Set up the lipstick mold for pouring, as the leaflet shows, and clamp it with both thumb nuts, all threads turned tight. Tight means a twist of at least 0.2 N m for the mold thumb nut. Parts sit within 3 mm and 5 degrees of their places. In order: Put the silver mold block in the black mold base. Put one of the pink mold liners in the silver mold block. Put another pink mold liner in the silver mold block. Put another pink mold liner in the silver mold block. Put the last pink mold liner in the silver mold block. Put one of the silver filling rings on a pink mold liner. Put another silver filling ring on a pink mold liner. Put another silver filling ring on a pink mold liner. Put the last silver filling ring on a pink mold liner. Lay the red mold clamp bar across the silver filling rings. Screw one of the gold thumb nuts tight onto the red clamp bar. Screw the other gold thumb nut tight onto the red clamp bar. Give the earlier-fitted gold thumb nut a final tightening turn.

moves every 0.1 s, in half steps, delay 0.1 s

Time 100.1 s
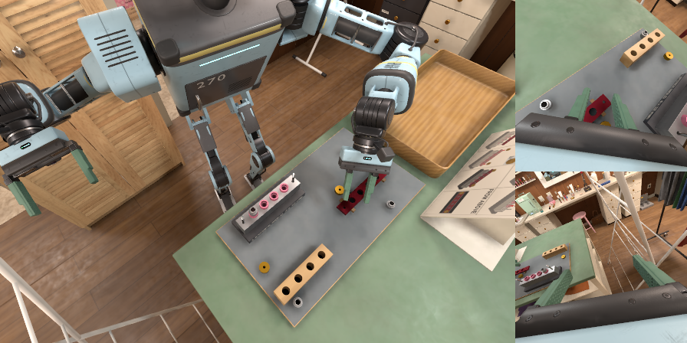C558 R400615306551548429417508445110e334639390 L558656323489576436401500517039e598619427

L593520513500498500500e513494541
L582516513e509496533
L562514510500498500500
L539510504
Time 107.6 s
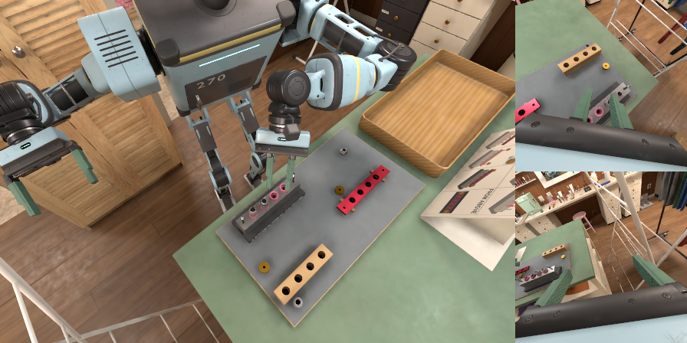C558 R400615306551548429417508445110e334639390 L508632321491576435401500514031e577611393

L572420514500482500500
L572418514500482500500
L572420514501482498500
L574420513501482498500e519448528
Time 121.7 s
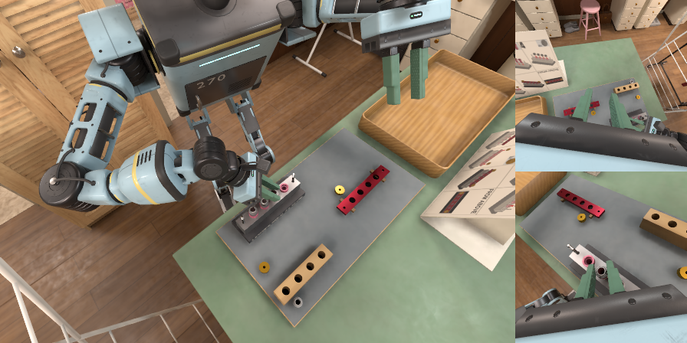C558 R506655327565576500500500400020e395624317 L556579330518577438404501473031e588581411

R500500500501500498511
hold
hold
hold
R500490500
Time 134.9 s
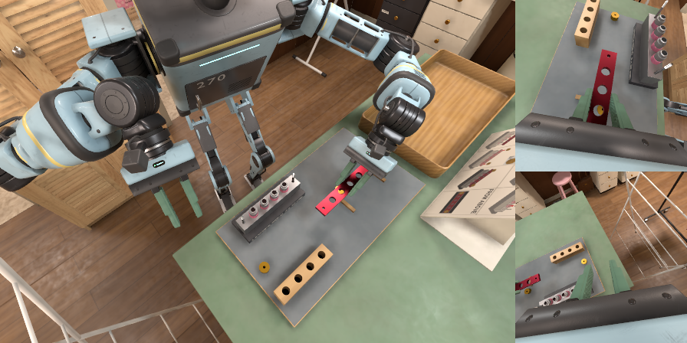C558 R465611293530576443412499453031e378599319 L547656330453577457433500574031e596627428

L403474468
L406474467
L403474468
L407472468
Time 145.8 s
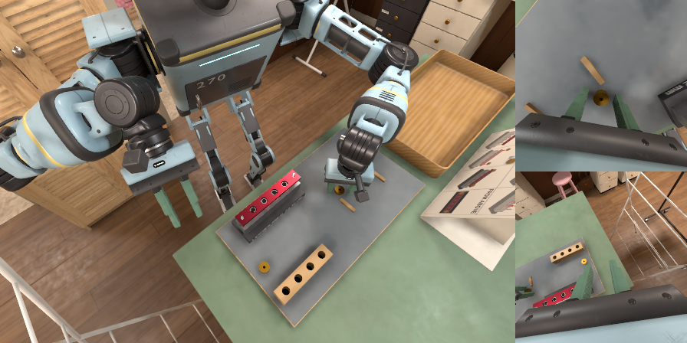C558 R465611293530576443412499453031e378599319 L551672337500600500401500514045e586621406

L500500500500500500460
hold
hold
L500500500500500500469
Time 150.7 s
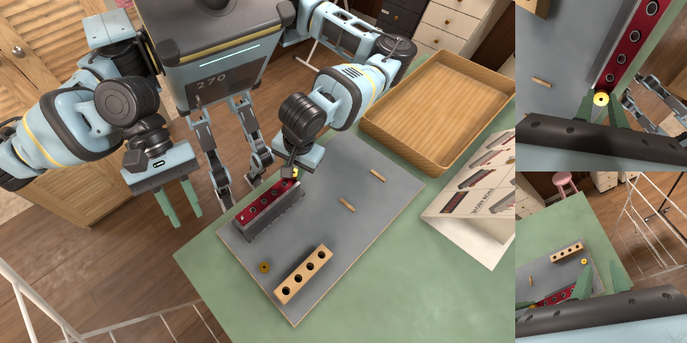C558 R465611293530576443412499453031e378600319 L517650339499600500423500564025e574605391

L503500499500610500500e500494500
L503500499500610500500
L503500499500612500500
L503500499500612500500
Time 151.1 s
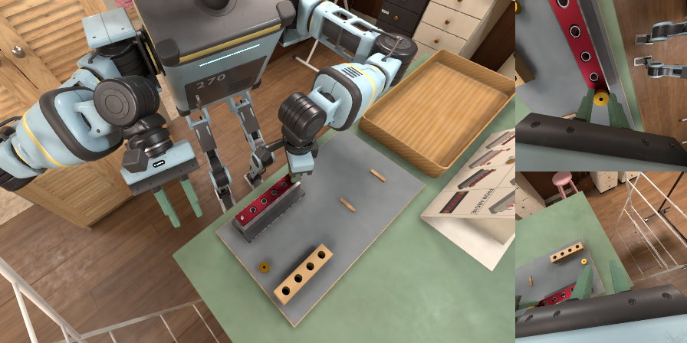C558 R465611293530576443412499453031e378600319 L517650339499600500505500600025e574605391

L503500499500612500500
L503500499500610500500
L503500499500612500500
L503500499500612500500
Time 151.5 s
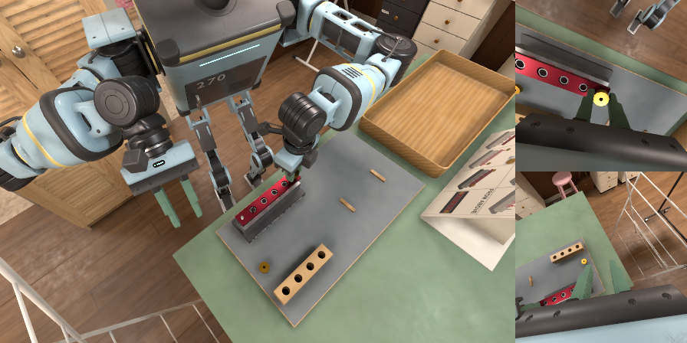C558 R465611293530576443412499453031e378600319 L517650339499600500571500571025e574605391

L503500499500610500500
L503500499500612500500
L503500497500612500500
L501500496500606500500e500492500
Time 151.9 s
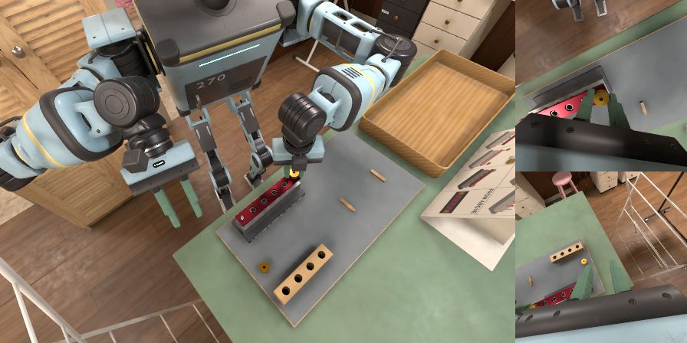C558 R465611293530576443412499453031e378600319 L517650339500600500600500495025e574605391

L501500498498582499500
L501500498498550499500
L501500498500524500500
L501500498500508500500
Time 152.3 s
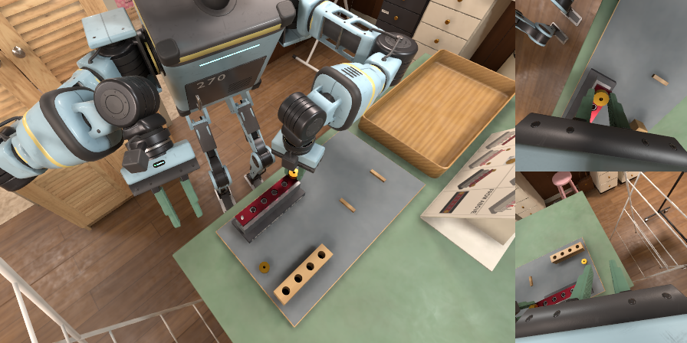C558 R465611293530576443412499453031e378600319 L517650339500600500584500446025e574604391

hold
hold
L501500498500470500510
L501500498500436500509
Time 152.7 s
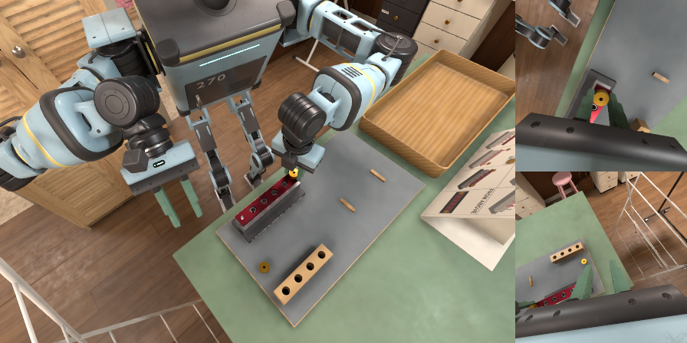C558 R465611293530576443412499453031e378600319 L517650339500600500584500446025e574604391

L501500498501410498500
L500502500501396498500
L500500500498388499500
L500500500498388499500
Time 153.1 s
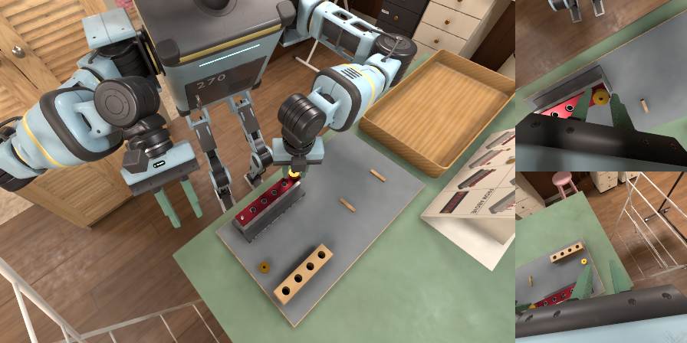C558 R465611293530576443412499453031e378600319 L517651339500600501599499511034e573605390

L500500500500388500500
L500500500500390500500
L500500500500390500500e503494503
L500500500500388500500
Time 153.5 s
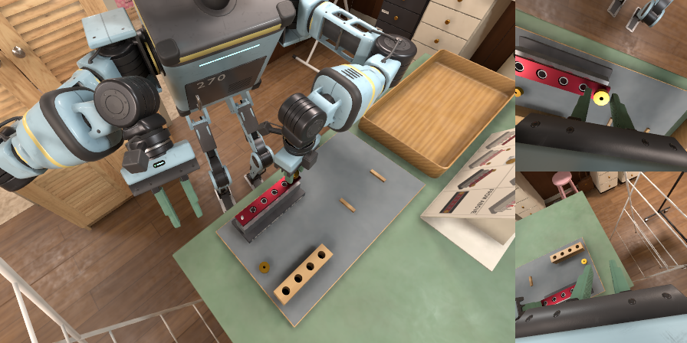C558 R465611293530576443412499453031e378600319 L517651339500600501558500582034e574605390

L500500500500388500500
L499500502500390500500
L500500500498390499500
L500500500498388499500
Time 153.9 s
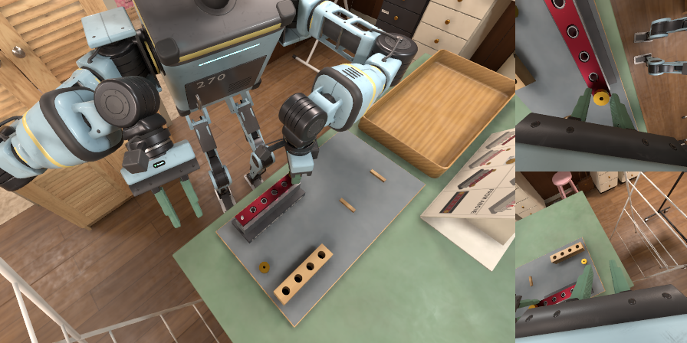C558 R465611293530576443412499453031e378599319 L517650339499600500478500598034e574605391

L500500500500390500500
L500500500500388500500
L498500499500388500500
L500500500500388500500e502494501
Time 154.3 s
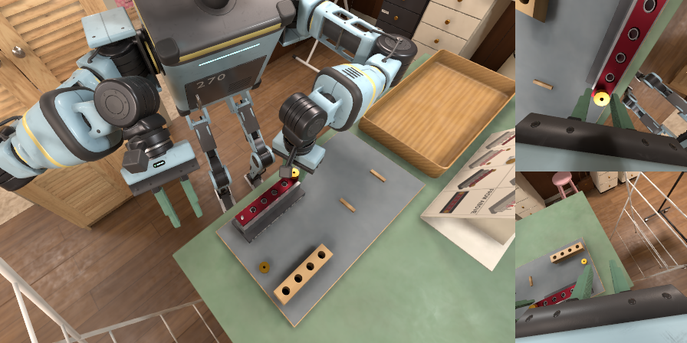C558 R465611293530576443412499453031e378599319 L517651339499600500413500550034e574605391

L500500500500388500500
L500500500498388499500
L500500500498390499500
L500500500500392500500
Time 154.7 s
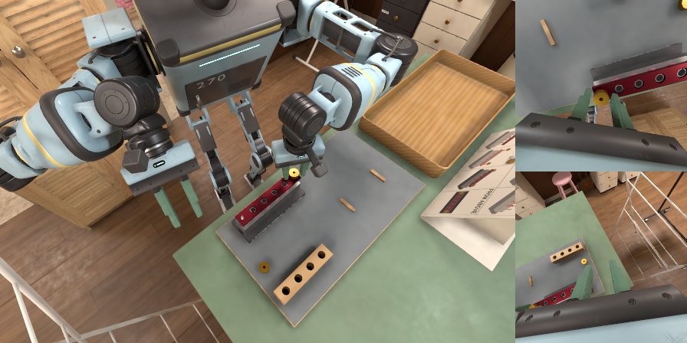C558 R465611293530576443412499453031e378600319 L517651339500600499405499469034e574605391

L500500500500404500500
L500500500500428500466
L500500500500486500500
L500500500500544500500
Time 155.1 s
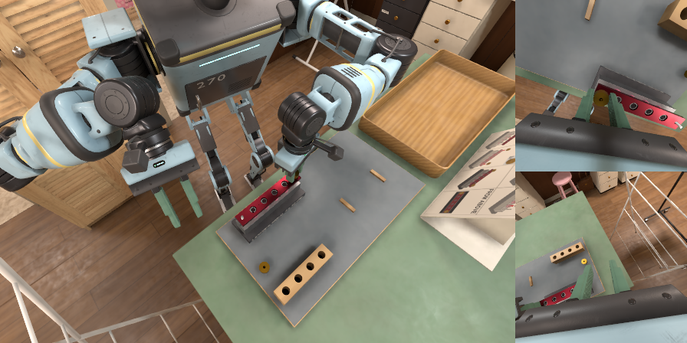C558 R465611293530576443412499453031e378600319 L517651339500600499436499423025e574605391

L500500500500584500500
L500500500500602500500
L500500500500610500500
L500500500500610500500
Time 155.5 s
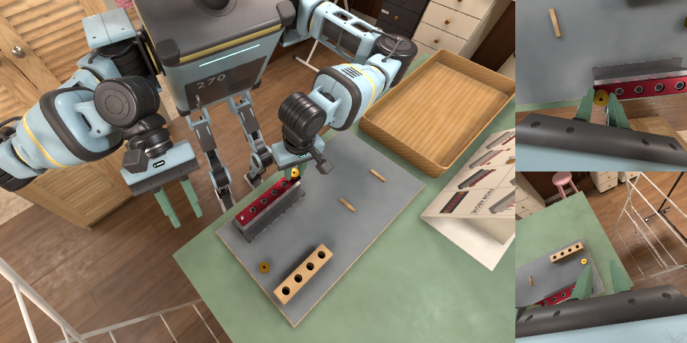C558 R465611293530576443412499453031e378600319 L517651339500600499404499473025e574605391

L500500500500612500500
L500500500500612500500
L502500501500612500500
L502500501501612498500e500492500
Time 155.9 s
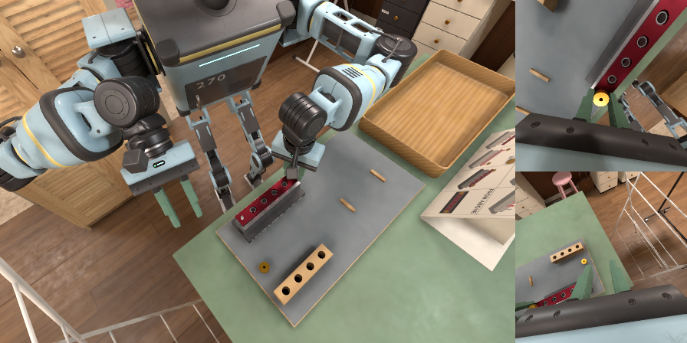C558 R465611293530576443412499453031e378600319 L517651339499600499415500553025e574606391

L502500501501612498500
L502500501500610500500
L502500501500610500500
L502500501500610500500
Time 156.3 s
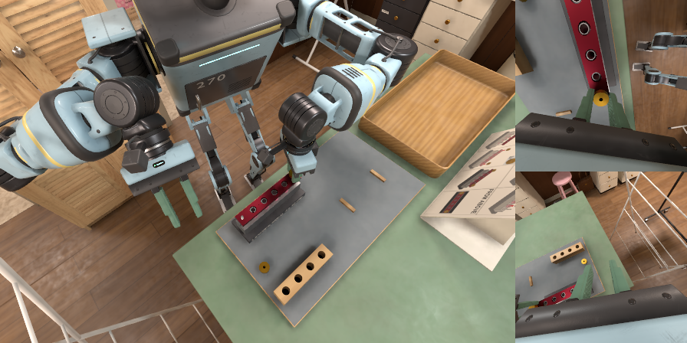C558 R465611293530576443412499453031e378599319 L517651339499600500482500598025e574605391

L502500501501612498500
L503500499501612498500
L503500499500612500500
L503500499500612500500
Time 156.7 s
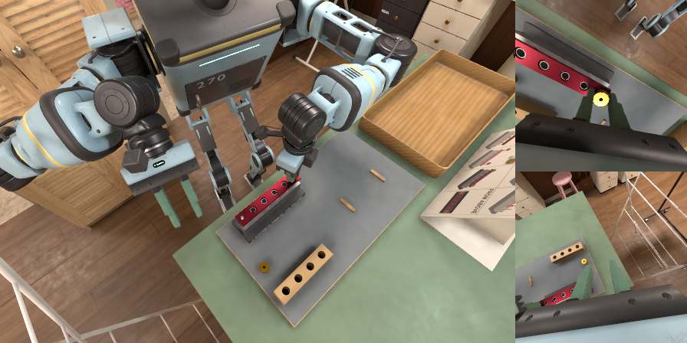C558 R465611293530576443412499453031e378599319 L517651339499600500561500579025e574605391

L503500499500610500500
L503500499500610500500
L503500499500612500500
L501500498500608500500
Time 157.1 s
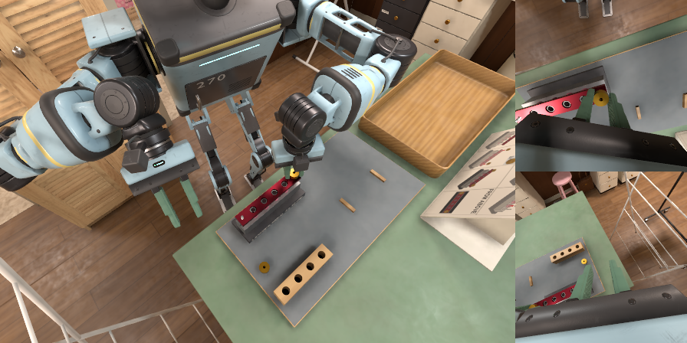C558 R465611293530576443412499453031e378599319 L517651339500600500600500498025e574605391

L501500498500596500500e500492500
L501500498500576500500
L501500498500544500500
hold
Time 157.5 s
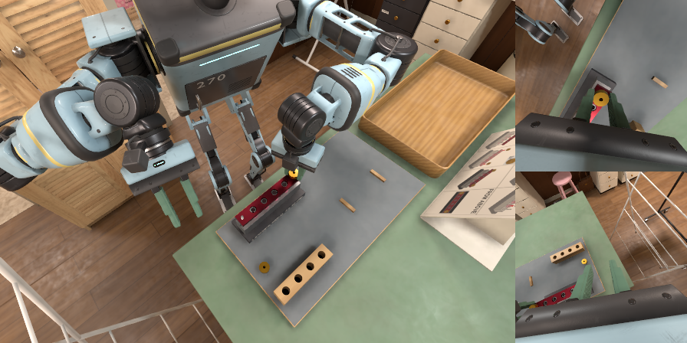C558 R465611293530576443412499453031e378599319 L517651339500600500585500447025e574604391

hold
hold
L501500498500470500510
L501500498500436500509
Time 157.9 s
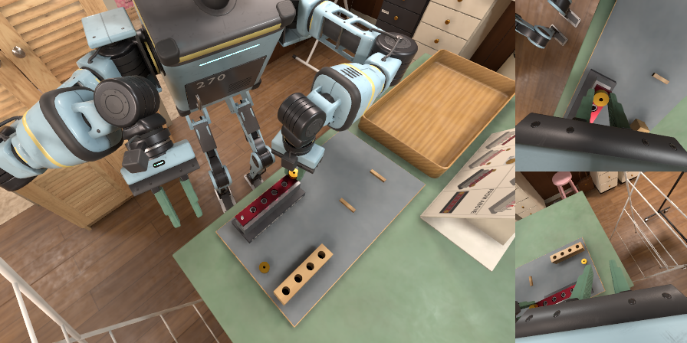C558 R465611293530576443412499453031e378599319 L517651339500600500585500447025e574604391

L501500498500410500500
L498500499500396500500
L497500501500390500500
L499500502500388500500
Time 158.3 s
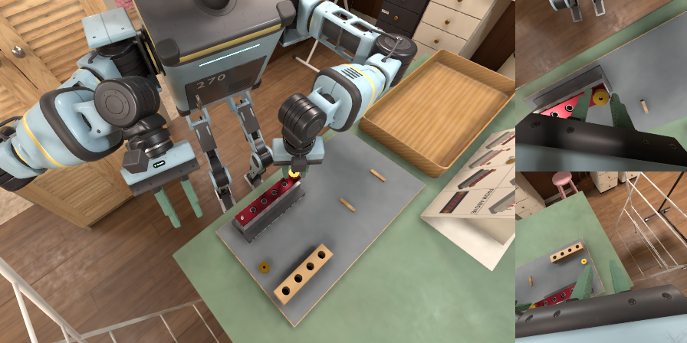C558 R465611293530576443412499453031e378599319 L517651339500600500599500513034e574605391

L500500500500390500500
L500500500500388500500
L500500500500388500500e500494500
L500500500500388500500
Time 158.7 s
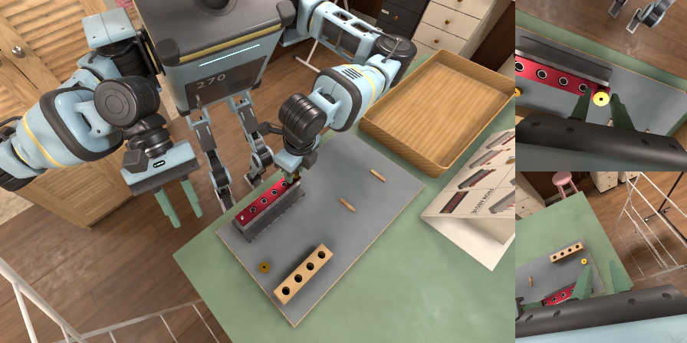C558 R465611293530576443412499453031e378599319 L517651339499600501557500582034e574605391

L500500500500390500500
L500500500500390500500
L500500500500388500500
L500500500500388500500
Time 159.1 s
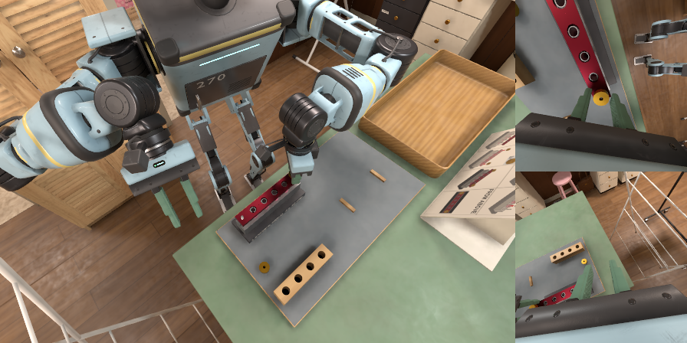C558 R465611293530576443412499453031e378599319 L517651339499600500478500598034e574605391

L500500500500388500500
L500500500500390500500
L500500500500388500500
L500500500501388498500e500494500
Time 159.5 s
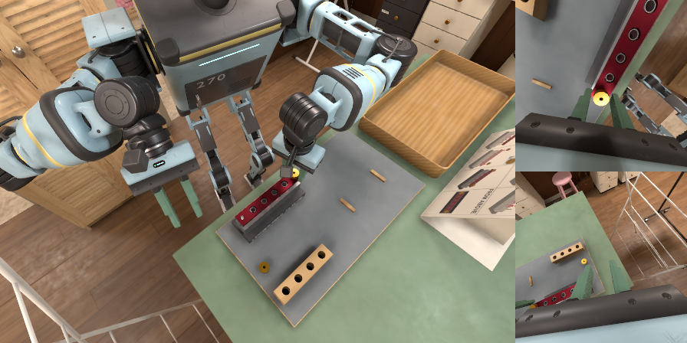C558 R465611293530576443412499453031e378599319 L517651339499600499413499549034e574606391

L500500500501388498500
L500500500500390500500
L500500500500388500500
L500500500500392500500
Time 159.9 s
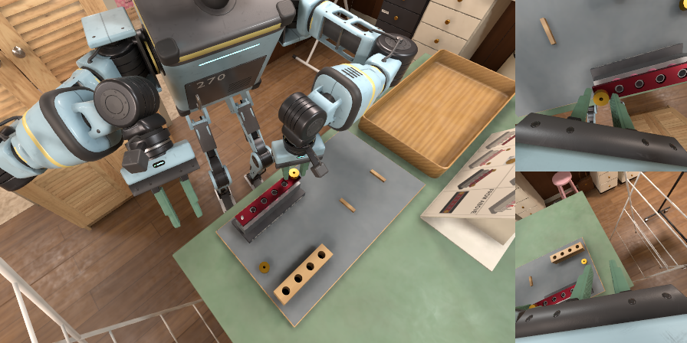C558 R465611293530576443412499453031e378599319 L517651339499600499405499468034e574605391

L500500500500406500500
L500500500500430500466
L500500500500486500500
L500500500500544500500
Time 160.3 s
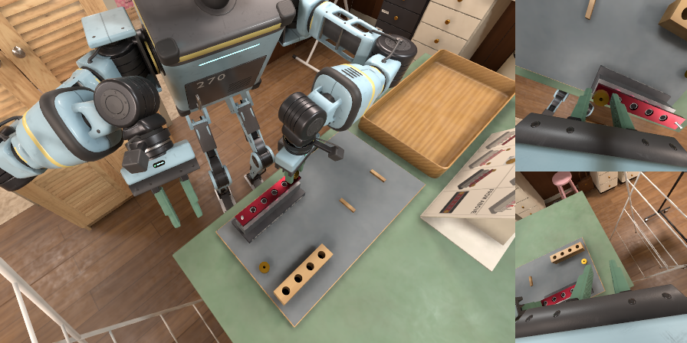C558 R465611293530576443412499453031e378599319 L517651339500600499439499420028e574606391

L500500500500584500500
L500500500500602500500
L500500500500610500500
L500500500500612500500e502492501
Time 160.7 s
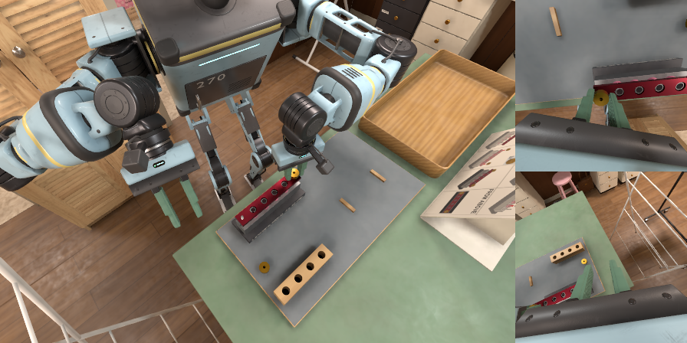C558 R465611293530576443412499453031e378599319 L517651339499600499404499472026e574606391

L500500500500612500500
L500500500500612500500
L500500500500610500500
L500500500500612500500
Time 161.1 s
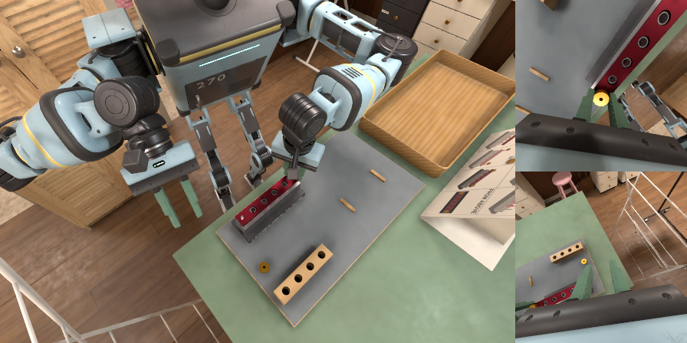C558 R465611293530576443412499453031e378600319 L517651339499600500415500552026e574605391

L502500501500612500500
L502500501500612500500
L502500501500612500500
L502500501500612500500
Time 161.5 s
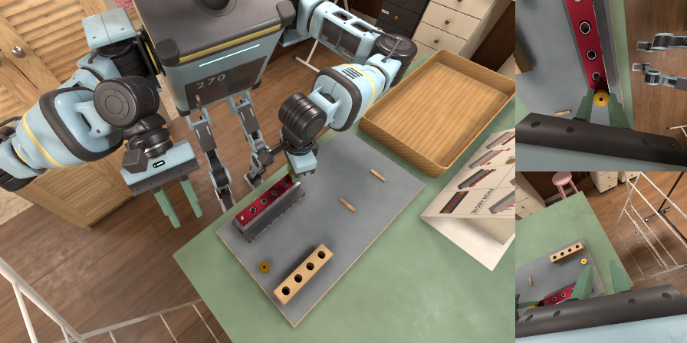C558 R465611293530576443412499453031e378600319 L517651339499600500482500598026e574605391

L502500501500612500500
L502500501500612500500
L503500499500610500500
L503500499500612500500
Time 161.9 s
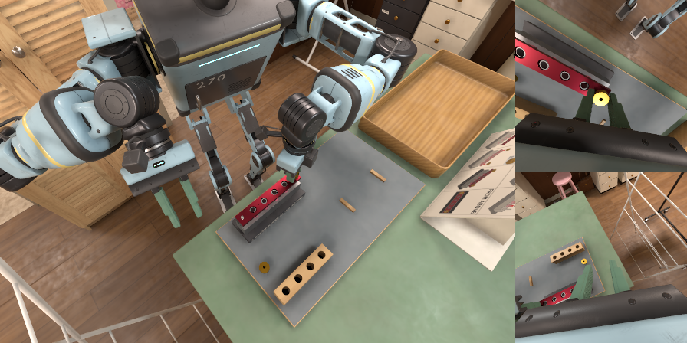C558 R465611293530576443412499453031e378600319 L517651339500600500561500579026e574605391

L503500499500610500500e500492500
L503500499500612500500
L501500498500612500500
L501500498500608500500
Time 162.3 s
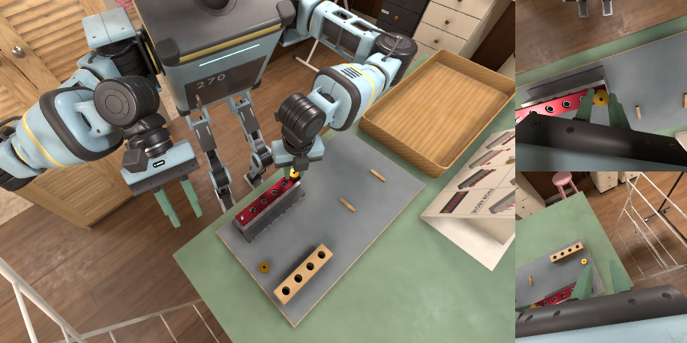C558 R465611293530576443412499453031e378599319 L517651339500600500600500508026e574605391

L501500498500594500500
L501500498500574500500
L501500498500544500500
hold
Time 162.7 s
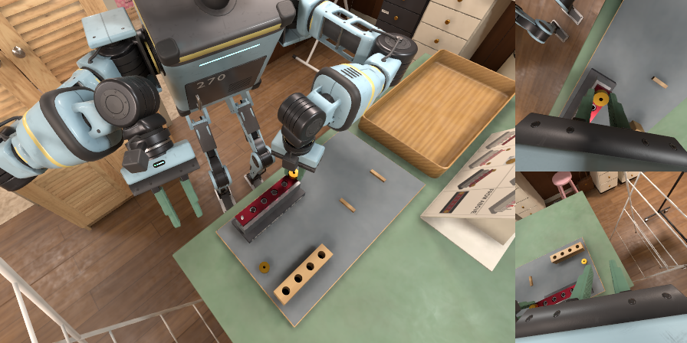C558 R465611293530576443412499453031e378599319 L517651339500600500585500448026e574605391

hold
L501500498500500500500
hold
hold
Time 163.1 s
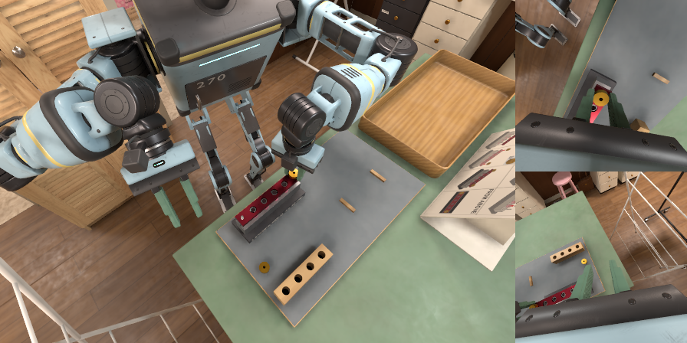C558 R465611293530576443412499453031e378599319 L517651339500600500583500445026e574605391

L501500498500468500510
L501500498500436500508
L500500500500410500500
L499500502500396500500
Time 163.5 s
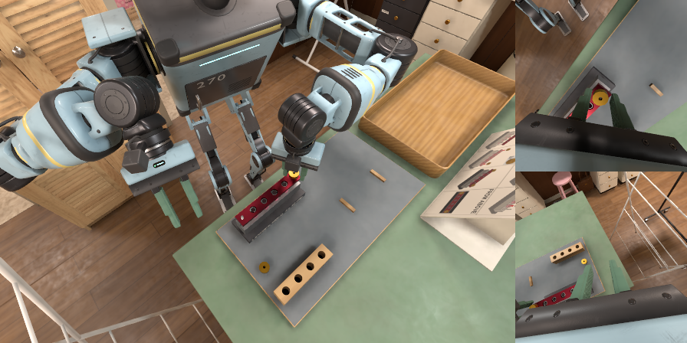C558 R465611293530576443412499453031e378599319 L517651339500600500598500483034e574605391

L499500502500390500500
L500500500500388500500e500494500
L500500500500388500500
L500500500500388500500
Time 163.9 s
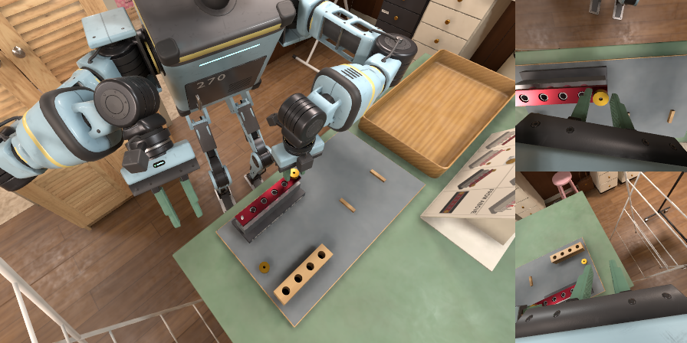C558 R465611293530576443412499453031e378599319 L517651339500600500585500552034e574605391

L498500499500388500500
L498500499500388500500
L500500500500390500500
L502500501500390500500
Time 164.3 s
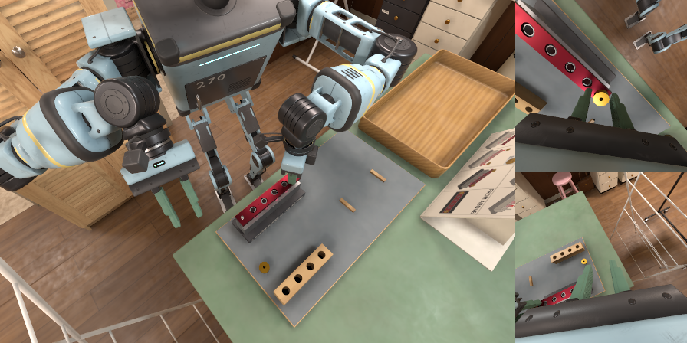C558 R465611293530576443412499453031e378599319 L517651339500600501518500598034e574605391

L500500500500390500500
L500500500498388499500
L500500500498388499500e502494501
L500500500500390500500
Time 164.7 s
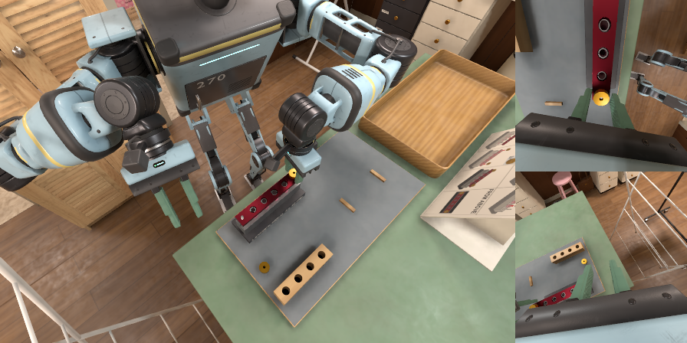C558 R465611293530576443412499453031e378599319 L517651339499600499440500580034e574606391

L500500500500388500500
L498500499500388500500
L500500500500390500500
L501500498500390500500
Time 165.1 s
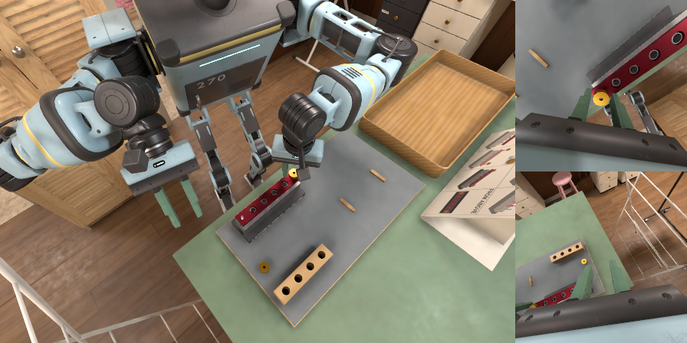C558 R465611293530576443412499453031e378600319 L517651339499600499400500509034e574605391

L500500500500388500500
L500500500500392500500
L500500500500406500500
L500500500500428500466
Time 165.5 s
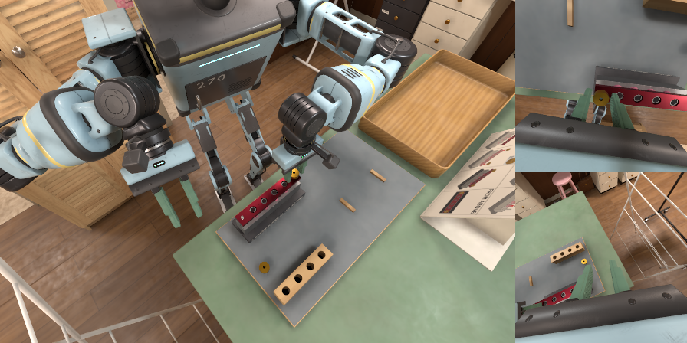C558 R465611293530576443412499453031e378600319 L517651339500600499425499434034e574606391

L500500500500486500500
L500500500500544500500e500492500
L500500500500584500500
L500500500500604500500
